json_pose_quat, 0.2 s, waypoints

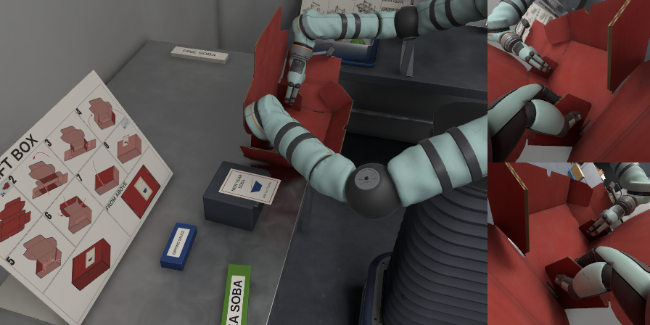R 549 -158 831, 17 1 -98, 1 100 1, 0, tips 23 40 101, 17 50 106, 5 47 105. L 553 73 830, 18 -1 -98, 2 100 -1, 0, tips 23 -42 100, 17 -49 106, 3 -46 104. Base. Camera 356 907 1556, 22 -71 -67, -96 -29 -1
{"right": {"position": [0.549, -0.158, 0.831], "rotation": [0.087, 0.005, 0.996, 0.004], "gripper": 0.000, "thumb": [0.023, 0.040, 0.101], "index": [0.017, 0.050, 0.106], "middle": [0.005, 0.047, 0.105]}, "left": {"position": [0.553, 0.073, 0.830], "rotation": [0.089, 0.012, 0.996, -0.005], "gripper": 0.000, "thumb": [0.023, -0.042, 0.100], "index": [0.017, -0.049, 0.106], "middle": [0.003, -0.046, 0.104]}, "base": [0.000, 0.000, 0.000]}

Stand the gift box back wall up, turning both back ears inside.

{"right": {"position": [0.545, -0.159, 0.833], "rotation": [0.055, 0.009, 0.998, 0.003], "thumb": [0.022, 0.038, 0.101], "index": [0.016, 0.051, 0.106], "middle": [0.004, 0.047, 0.105]}, "left": {"position": [0.553, 0.075, 0.826], "rotation": [0.088, 0.008, 0.996, -0.002], "thumb": [0.021, -0.068, 0.081], "index": [0.016, -0.021, 0.090], "middle": [0.004, -0.034, 0.096]}}
